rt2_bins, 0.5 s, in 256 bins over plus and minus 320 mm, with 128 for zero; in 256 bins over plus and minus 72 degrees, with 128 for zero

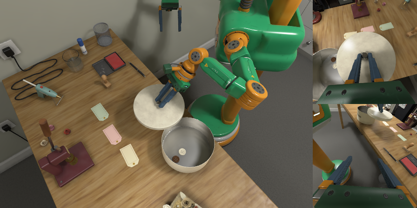R 347 -60 126, -14 80 -58, 97 24 10, 80. L 332 377 144, 51 36 -78, 58 -82 0, 20. Camera 256 797 838, 11 -51 -86, -99 -16 -3

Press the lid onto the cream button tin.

0 128 128 128 128 128 128 0 95 158 127 128 128 155 254
